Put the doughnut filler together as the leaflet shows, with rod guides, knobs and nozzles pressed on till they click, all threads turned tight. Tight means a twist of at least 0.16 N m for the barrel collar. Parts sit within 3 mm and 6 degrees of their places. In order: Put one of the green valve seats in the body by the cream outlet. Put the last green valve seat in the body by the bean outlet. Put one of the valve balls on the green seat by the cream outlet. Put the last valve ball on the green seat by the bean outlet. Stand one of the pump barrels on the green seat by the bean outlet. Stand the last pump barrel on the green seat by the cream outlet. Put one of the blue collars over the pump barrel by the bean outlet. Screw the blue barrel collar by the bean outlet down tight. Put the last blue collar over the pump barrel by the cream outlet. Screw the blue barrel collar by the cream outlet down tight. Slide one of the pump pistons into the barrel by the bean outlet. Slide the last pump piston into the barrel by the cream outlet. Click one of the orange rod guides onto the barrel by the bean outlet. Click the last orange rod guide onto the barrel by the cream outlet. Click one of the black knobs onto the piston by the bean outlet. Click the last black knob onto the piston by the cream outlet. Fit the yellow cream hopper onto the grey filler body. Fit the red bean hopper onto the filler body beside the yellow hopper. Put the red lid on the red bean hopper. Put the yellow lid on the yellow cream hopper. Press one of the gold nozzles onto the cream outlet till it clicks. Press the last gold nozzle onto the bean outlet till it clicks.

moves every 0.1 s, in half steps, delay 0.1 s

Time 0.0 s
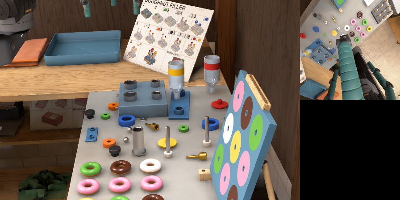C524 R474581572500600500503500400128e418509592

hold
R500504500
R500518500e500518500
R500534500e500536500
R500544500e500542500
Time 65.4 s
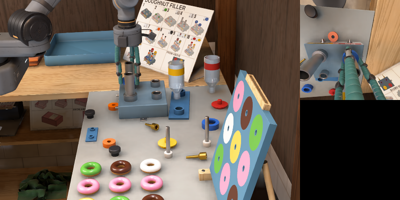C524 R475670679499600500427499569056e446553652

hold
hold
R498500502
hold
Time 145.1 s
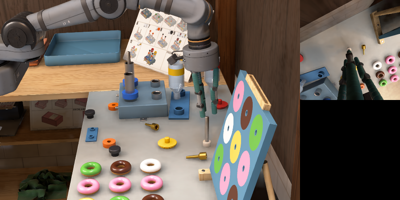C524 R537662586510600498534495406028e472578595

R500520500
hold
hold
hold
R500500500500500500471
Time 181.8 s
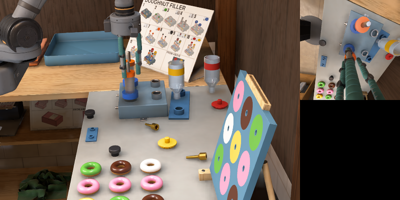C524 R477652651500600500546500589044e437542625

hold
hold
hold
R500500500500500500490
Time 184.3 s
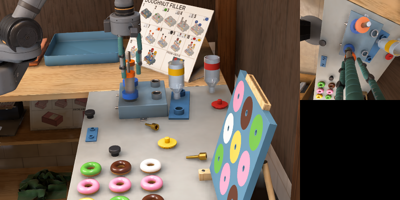C524 R477652651500600500546500589050e437542625

R500448500
R494422498500508500500
R488412497500516502500
R480440497500526502500
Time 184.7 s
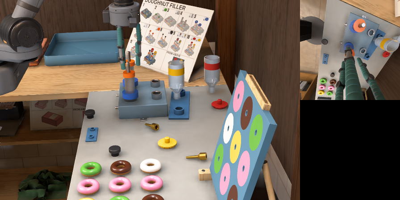C524 R476641651501600500548500588050e433538622

R474478495500534500500
R470500495500538500500
R470508495500540502500
R470510495500540502500
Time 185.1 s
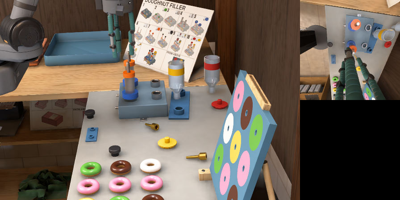C524 R471633650501600500567499574050e426534619

R472510495500538502500e484498489
R472510495500538500500e484500489
R470510493500538500500e484498491
R470510495500538500500e486496493
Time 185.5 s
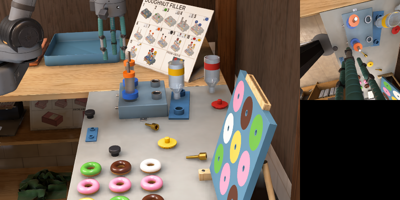C524 R465636648500600500587500550050e422533617

R472510495500538502500
R472510493500538502500
R472510493500538500500
R470508495500538500500
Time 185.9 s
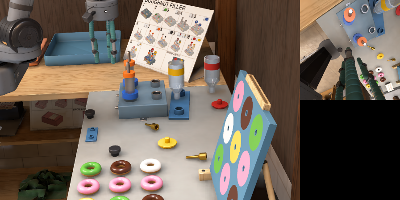C524 R458638647500600500597500523050e419532615

R470508495500538500500
R472510495500538500500
R472510495500538502500
R472510495500538502500
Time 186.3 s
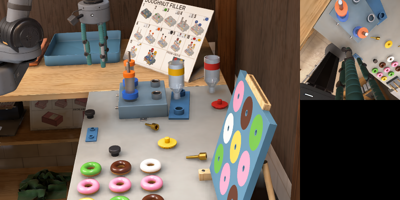C524 R452640646501600500600499493050e416531614

R470512495500538500500
R470520495500538500500
R472532495500538500500
R478564495500532500500e523514521
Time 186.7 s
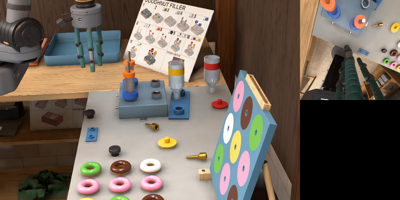C524 R445643644500600500593500464050e413531613

R482594497500524500500e544530542
R488608497500516502500e550550546
R494608498502508500500e548564544
R496588498502504500500e538556538
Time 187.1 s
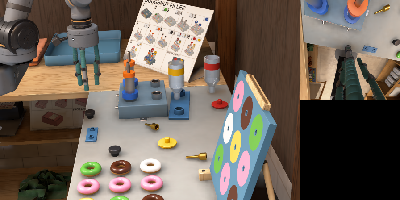C524 R441662644500600499585500447050e421537621

R498562500
R502532502
hold
hold
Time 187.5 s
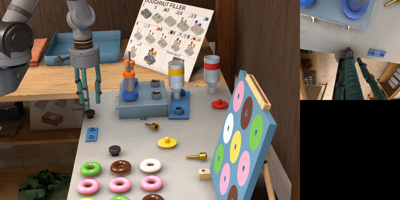C524 R441676644500600499584500445050e428547628

hold
R498520502500500500497
R496538502
R498544502
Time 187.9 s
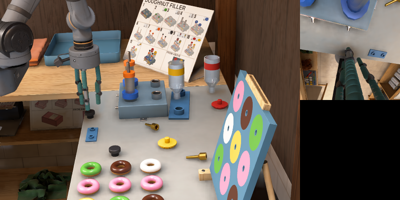C524 R441678644500600500584500445049e428548629

R500538502
R500522500
hold
hold
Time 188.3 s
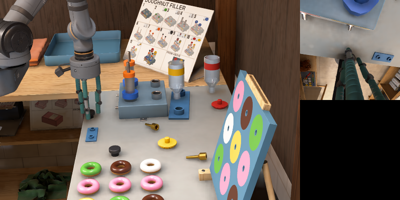C524 R440686644500600500584500445047e432554634

R498500500500500500478
hold
R500500500
hold
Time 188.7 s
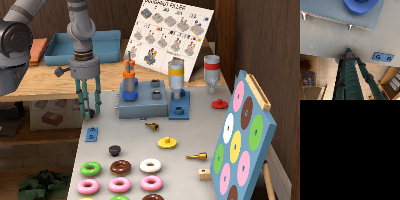C524 R440686644500600500584500445042e432554634

hold
hold
hold
hold
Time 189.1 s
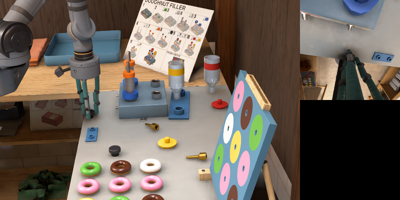C524 R440686644500600500584500445034e432554634

R500496500
R500476500
R502452500
R506424504
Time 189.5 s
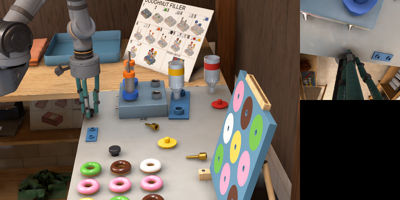C524 R440683644500600500584500445034e431552633

R512406511
R519400519
R529404529
R540410538
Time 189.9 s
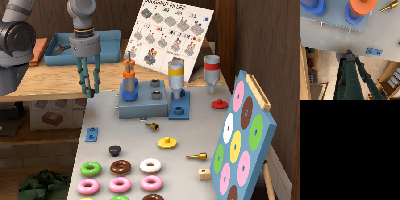C524 R443664646500600500584500445034e423539623

R548418546
R558428555
R563438561
R567448565
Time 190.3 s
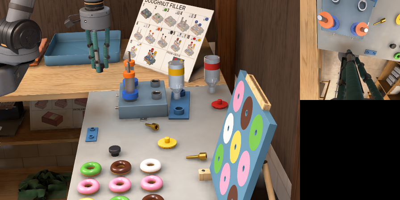C524 R453645656499600500584501445034e421536622

R571456569
R573462571
R571468567
R554488550
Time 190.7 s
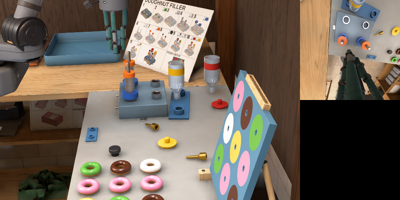C524 R468635671499600500584501445034e430539632

R533510531
R515512515
hold
hold
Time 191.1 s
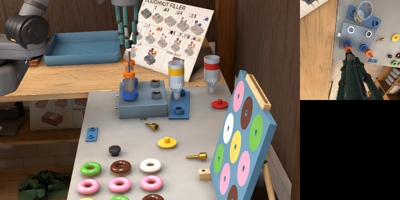C524 R476634678499600499584500445034e436543640

R500500500
R500502500
R498512500
R496522500
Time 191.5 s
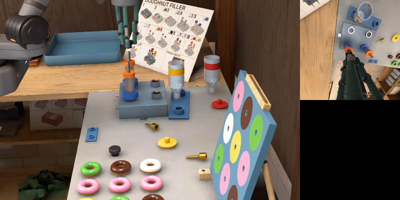C524 R476634678500600500584500445034e436543639

R496522500500500498500
R498520500
R500518500
R500516500
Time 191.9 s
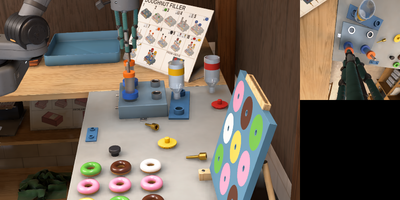C524 R475639678501600500584499445034e436544640

R500510500
hold
hold
R500512500
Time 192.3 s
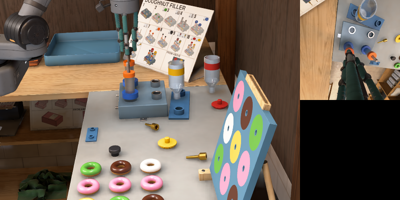C524 R475641679501600500584499445034e436544640

R500520500
R500526498
R500530498
R500532498
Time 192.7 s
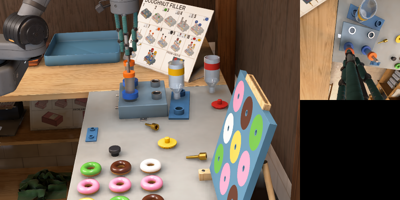C524 R475641679502600501584499445034e436544640

R500530498
R500520498
R500510498
R498508498
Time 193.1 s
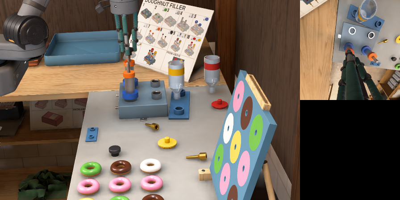C524 R475641679502600501584499445034e436544640

hold
hold
R498508498498498504513
hold
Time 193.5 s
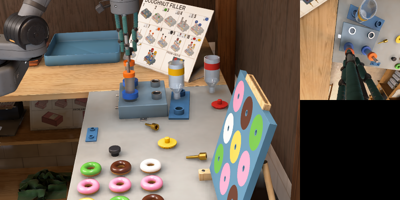C524 R475641679502600501584499445034e436544640

R498508498498500502500
hold
hold
hold
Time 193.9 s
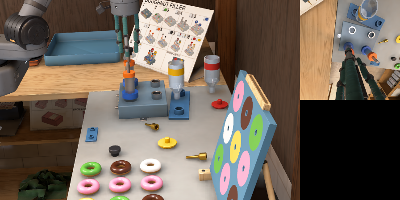C524 R475642678501600500584499446047e436544640

R500488500
R500464500
R499446482
R496444454
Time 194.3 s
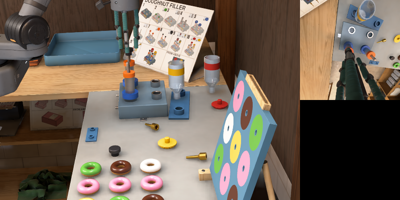C524 R475637678501600500584499446047e435543640

R493464424
R492496404
R490518397500500502500
R490524397
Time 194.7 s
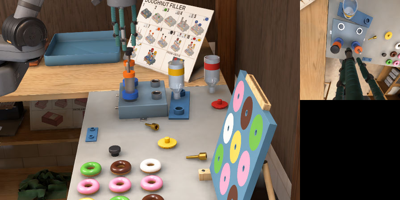C524 R474632660501600500584499446047e430538628

R490524397
R488524395
R488524395e485498437
R490524395
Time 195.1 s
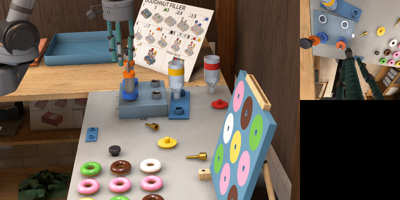C524 R472637637500600500584500446047e426536614

R491524393
R490524397
R490524395
R490524395
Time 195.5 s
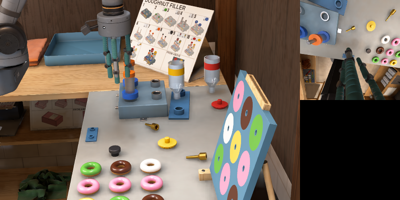C524 R470643614500600500584500446047e423535601

R490528397
R490534399
R492548408
R494564418
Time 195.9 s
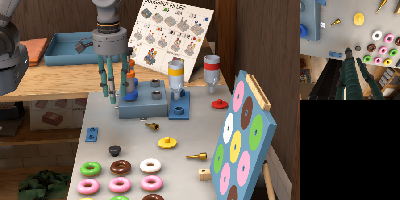C524 R468650591500600500584500446047e423537590

R495580434
R496592454
R497588472
R501568488
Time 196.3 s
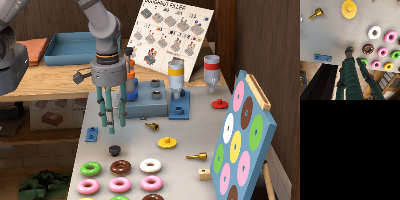C524 R467669578500600500584501446047e432545581

R500542498
R500516502
hold
R500500500500500500500
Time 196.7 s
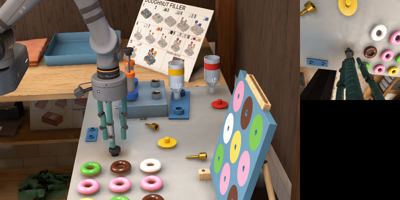C524 R467676577500600500584500446047e438551580

hold
hold
R500518500
R500538502
